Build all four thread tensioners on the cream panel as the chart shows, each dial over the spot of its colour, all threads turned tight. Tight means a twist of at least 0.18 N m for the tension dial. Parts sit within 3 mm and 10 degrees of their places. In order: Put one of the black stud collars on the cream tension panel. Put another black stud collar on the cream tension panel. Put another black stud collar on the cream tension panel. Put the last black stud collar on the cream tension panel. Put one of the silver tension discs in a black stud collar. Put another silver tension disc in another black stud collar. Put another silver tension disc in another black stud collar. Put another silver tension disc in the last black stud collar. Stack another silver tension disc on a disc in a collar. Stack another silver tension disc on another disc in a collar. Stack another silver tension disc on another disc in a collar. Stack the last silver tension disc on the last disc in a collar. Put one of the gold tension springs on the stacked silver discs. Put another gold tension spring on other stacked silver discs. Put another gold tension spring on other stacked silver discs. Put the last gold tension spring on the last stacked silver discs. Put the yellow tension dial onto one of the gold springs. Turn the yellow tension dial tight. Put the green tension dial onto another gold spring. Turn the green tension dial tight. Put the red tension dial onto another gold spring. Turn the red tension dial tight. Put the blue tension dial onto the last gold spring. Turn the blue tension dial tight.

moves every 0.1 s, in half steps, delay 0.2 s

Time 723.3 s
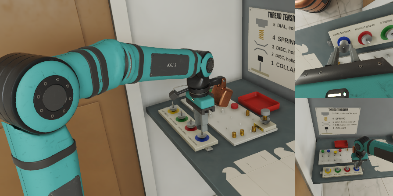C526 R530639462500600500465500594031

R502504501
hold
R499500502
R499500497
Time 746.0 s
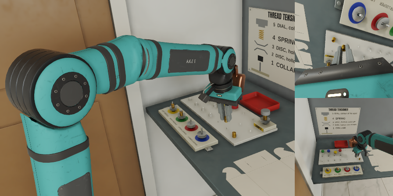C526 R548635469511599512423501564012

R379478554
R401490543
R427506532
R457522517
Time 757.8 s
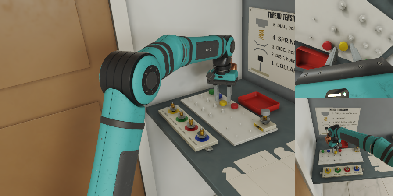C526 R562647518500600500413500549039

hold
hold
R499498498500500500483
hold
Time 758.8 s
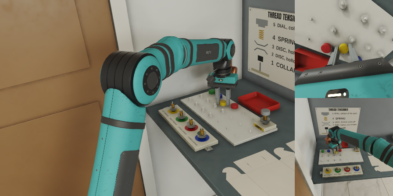C526 R562648518500600500413500549029

hold
R496472498
R489448497
R457430497502494499500
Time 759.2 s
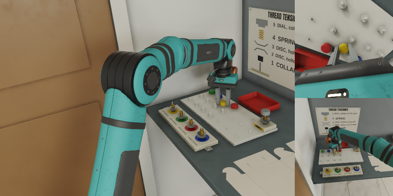C526 R562648518499600500413500549029

R419430495500488500500
R384446494499480498500
R363460494500478500500
R353472493500476500500
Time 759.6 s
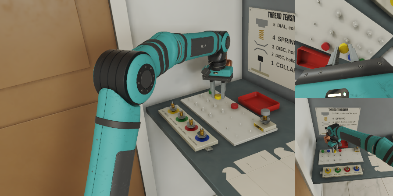C526 R554639518500600500411500546029

R349476493501476502500
R349476492500476500500
R352478493500476500500
R371488494500480500500
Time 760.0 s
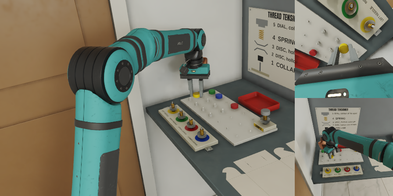C526 R532635517500600500406500534029

R398502494501484502500
R437518497501490502500
R468524498
R487524497
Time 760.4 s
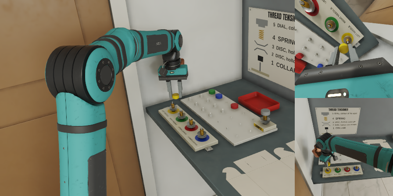C526 R512633516501600500403501524029

R498518499
R500510498
hold
hold
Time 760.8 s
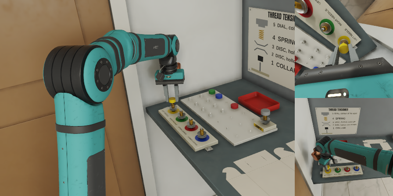C526 R509637516500600500403500522029

R500498498500526500500
R500498498500558500500
R500498498500596500500
R499498498500624500500
R499498498500642500500
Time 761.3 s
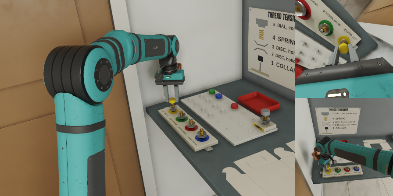C526 R509638516500600500405500532029

R499498498500650500500
R499498499500652500500
R499498497500652500500
R499498497502652501500
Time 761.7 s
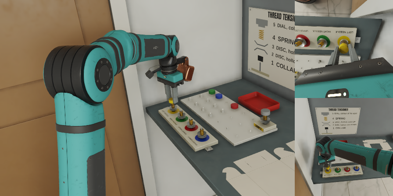C526 R509638516500600500459500591029

R498498498502652500500
R500498498500652500500
R499498498500652500500
R499498498500654500500
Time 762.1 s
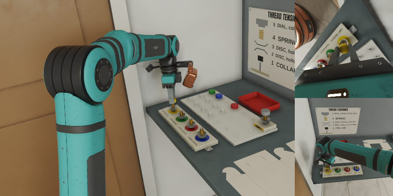C526 R509638516500600500531500595029

R499498499500654500500
R500498500500644500500
R500498500500622500500
R500498500500590500500
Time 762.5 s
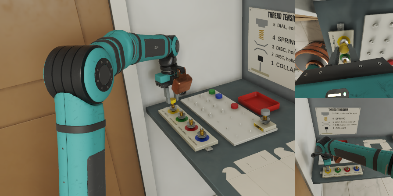C526 R509638516500600500595500531029

R500498500502552500500
R500498500502524500500
hold
hold
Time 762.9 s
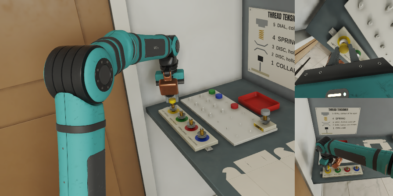C526 R509638516500600500599500483029

hold
R500496498500500500500
hold
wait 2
R500496498500500500500
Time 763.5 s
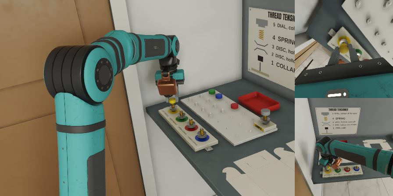C526 R509638516500600500598500481029

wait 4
R500498498502472500510
R500498498502442500509
R500498498502402500500
R498498498500376500500
R498498498500358498500
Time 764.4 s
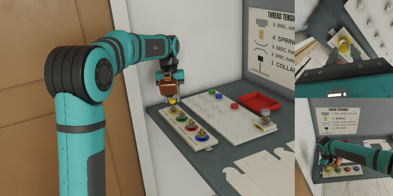C526 R509638516500600500600500498038

R499498498500350498500
R499498497501348498500
R500498497500348500500
R499498499500348500500
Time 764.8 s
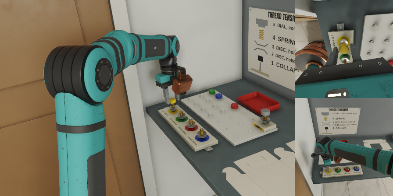C526 R509638516500600500581500559038

R499498498500348500500
R499496498500346500500
R500496498500348500500
R498498498500348500500
